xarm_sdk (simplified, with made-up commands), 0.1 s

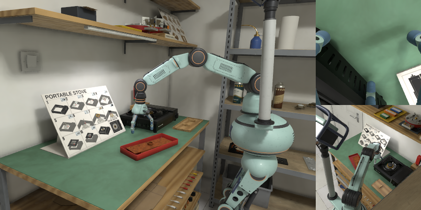R 571 312 34, 1 -2 -100, 88 48 0, 123, tips 0 -70 147, 62 35 147, -55 38 147. Base. Camera -62 1339 443, 44 -87 -22, -89 -46 4
arm.set_servo_cartesian([571.4, 311.6, 33.9, -179.9, 1.2, 118.9])
arm.set_gripper_position(736)
arm.move_thumb(0.0, -70.2, 146.7)
arm.move_index(61.5, 35.3, 146.7)
arm.move_middle(-55.4, 38.4, 147.0)
base.move(0.0, 0.0, 0.0)

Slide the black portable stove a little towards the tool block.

arm.set_servo_cartesian([572.0, 294.8, 32.9, -179.8, 0.6, 118.6])
arm.set_gripper_position(771)
arm.move_thumb(0.0, -71.5, 145.9)
arm.move_index(61.3, 35.7, 146.7)
arm.move_middle(-66.4, 35.5, 145.0)
